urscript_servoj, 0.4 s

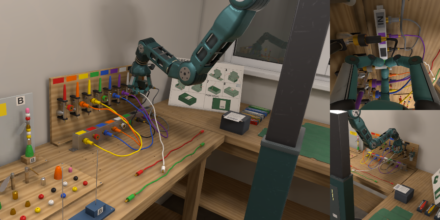R joints 16 26 85 -15 -74 -159, 550 -162 1004, -2 0 -100, -79 61 2, 9, tips 0 -11 135, 8 4 135, -15 9 136. Torso joints 836. Base. Camera -168 1000 1403, 42 -85 -32, -88 -47 10
servoj([0.2753, 0.4466, 1.4771, -0.2558, -1.2904, -2.7738])
rq_move(240)
set_thumb([0.000, -0.011, 0.135])
set_index([0.008, 0.004, 0.135])
set_middle([-0.015, 0.009, 0.136])
set_torso([0.836])
set_base([0.000, 0.000, 0.0000])

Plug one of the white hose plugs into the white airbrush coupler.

servoj([0.2648, 0.4984, 1.3916, -0.2726, -1.2649, -2.7446])
rq_move(255)
set_thumb([0.000, 0.003, 0.123])
set_index([-0.012, -0.007, 0.114])
set_middle([0.010, -0.006, 0.114])
set_base([0.000, 0.000, 0.0004])
